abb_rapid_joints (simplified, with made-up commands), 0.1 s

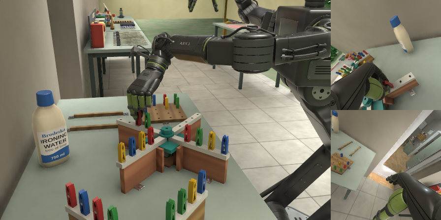R joints 101 80 -48 114 -87 107 -147, 351 -384 383, 0 0 -100, 100 0 0, 96, tips 15 -12 123, 21 106 124, 4 106 125, -13 107 122, -28 104 102. L joints 89 33 -94 83 51 -97 107, 599 252 120, 6 4 -100, -53 -84 -6, 0, tips 16 -38 123, 16 -58 124, 7 -45 63, -10 -42 56, -22 -42 51. Torso joints 426. Base. Camera 506 1062 464, 1 -93 -38, -100 -2 0
T_ROB_R: MoveAbsJ [101.4,80.3,-47.7,113.9,-86.7,107.4,-147.5], v10, fine, tool0;
T_ROB_R: g_MoveTo 96.0;
T_ROB_R: Set_thumb [14.9,-12.1,123.1];
T_ROB_R: Set_index [21.1,105.7,124.2];
T_ROB_R: Set_middle [3.9,106.3,125.3];
T_ROB_R: Set_ring [-12.5,106.7,121.6];
T_ROB_R: Set_little [-28.2,104.4,102.2];
T_ROB_L: MoveAbsJ [89.4,33.3,-94.1,82.9,51.0,-96.6,107.1], v10, fine, tool0;
T_ROB_L: g_MoveTo 0.0;
T_ROB_L: Set_thumb [15.6,-37.9,123.3];
T_ROB_L: Set_index [16.0,-57.8,124.4];
T_ROB_L: Set_middle [6.5,-45.1,62.9];
T_ROB_L: Set_ring [-10.4,-42.3,55.9];
T_ROB_L: Set_little [-22.0,-41.7,51.2];
Set_torso [426.0];
Set_base [0.0,0.0,0.0];

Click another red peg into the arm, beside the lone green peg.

T_ROB_R: MoveAbsJ [101.5,80.2,-47.7,113.8,-86.8,107.5,-147.5], v10, fine, tool0;
T_ROB_R: Set_thumb [14.9,-12.0,123.1];
T_ROB_L: MoveAbsJ [89.6,33.1,-93.8,82.2,51.6,-96.9,106.2], v30, fine, tool0;
T_ROB_L: Set_thumb [15.6,-36.9,123.3];
T_ROB_L: Set_index [15.9,-58.8,124.4];
T_ROB_L: Set_middle [6.5,-45.1,62.7];
T_ROB_L: Set_ring [-10.6,-42.6,55.6];
T_ROB_L: Set_little [-21.4,-40.9,51.4];
